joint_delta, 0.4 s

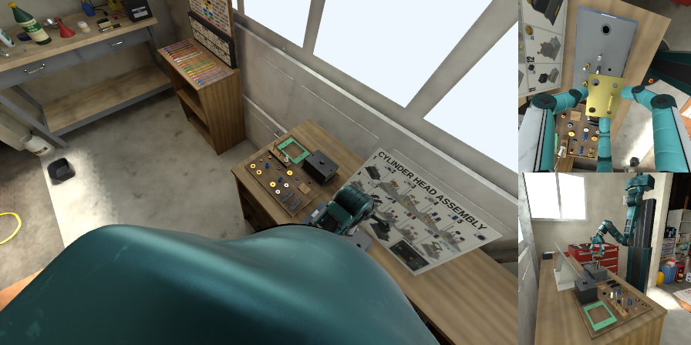R joints 14 4 126 -14 -92 -164, 412 -113 1044, 0 0 -100, -81 59 0, 54, tips 0 -36 152, 31 18 152, -29 17 152. Torso joints 837. Base. Head 30 59. Camera 88 33 1716, 44 26 -86, 50 -86 0

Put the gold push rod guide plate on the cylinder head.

R495492481490523520485t500508498i494492498m505497499 B500500500
